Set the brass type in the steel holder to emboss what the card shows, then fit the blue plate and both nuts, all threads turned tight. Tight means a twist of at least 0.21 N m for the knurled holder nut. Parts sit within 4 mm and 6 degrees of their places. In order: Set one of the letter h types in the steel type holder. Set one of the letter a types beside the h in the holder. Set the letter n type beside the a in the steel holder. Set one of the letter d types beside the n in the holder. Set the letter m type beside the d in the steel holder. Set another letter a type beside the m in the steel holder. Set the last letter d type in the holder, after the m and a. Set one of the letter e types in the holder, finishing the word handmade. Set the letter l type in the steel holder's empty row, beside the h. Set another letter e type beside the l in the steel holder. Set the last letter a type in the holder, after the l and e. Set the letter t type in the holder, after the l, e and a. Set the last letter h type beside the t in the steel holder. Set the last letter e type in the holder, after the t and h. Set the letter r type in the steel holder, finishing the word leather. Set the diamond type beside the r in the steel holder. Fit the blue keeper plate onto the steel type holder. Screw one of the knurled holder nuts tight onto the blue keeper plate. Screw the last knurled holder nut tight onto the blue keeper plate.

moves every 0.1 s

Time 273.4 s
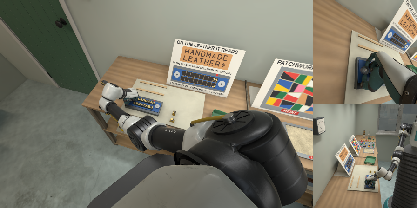C555 R458674378500600500567500574015t512526606i519567607m507545563r490543556l478542551e488609296 E462555

Rt500498500i500504501
Rt500498500
Ri500504502
Rt500498501
Ri500504502
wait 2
R500498498t502496500i498507502m500499505r500500503l500498504
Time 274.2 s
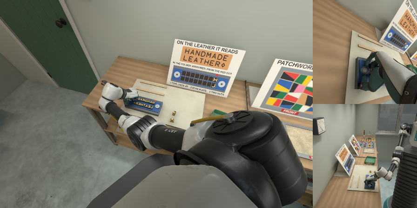C555 R458674378500600500567500574020t512523606i520570607m507545563r490543556l478542551e488609296 E462555

R500495498t504496500i498508502m500498507r500499504l500499503
R500488499t504498500i498506502m500498508r500498507l501498505
R501480499t501495501i496509501m500500506l500500503
R505471496499498501500t499491510i496513513r500501503l500500503
